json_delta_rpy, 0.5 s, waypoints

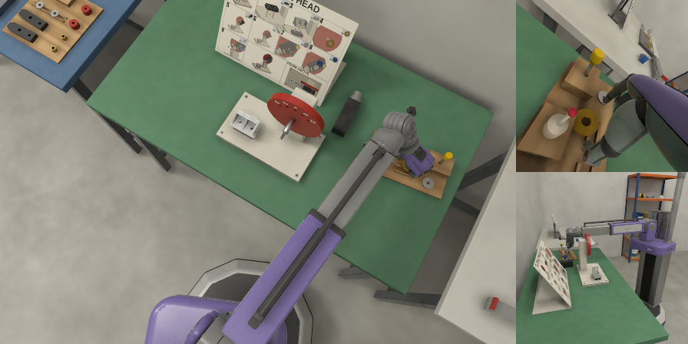R 607 -473 50, 1 -1 -100, -44 -90 0, 43, tips 15 5 120, 15 89 120, 6 36 87, -9 31 78, -18 32 70. Base. Camera 208 -56 1201, 27 4 -96, 12 -99 -1

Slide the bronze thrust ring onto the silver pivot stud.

{"arm": {"position": {"x": 2.3, "y": -0.6, "z": -11.0}, "rotation": {"roll": -0.8, "pitch": 0.0, "yaw": 0.8}, "grip": 0.26, "thumb": {"thumb_x": 0.7, "thumb_y": 14.5, "thumb_z": -13.2}, "index": {"index_x": 0.7, "index_y": -12.5, "index_z": -9.9}, "middle": {"middle_x": 0.0, "middle_y": -0.5, "middle_z": -1.6}, "ring": {"ring_x": 0.0, "ring_y": -0.6, "ring_z": -1.9}, "little": {"little_x": 0.7, "little_y": 0.1, "little_z": -0.7}}}
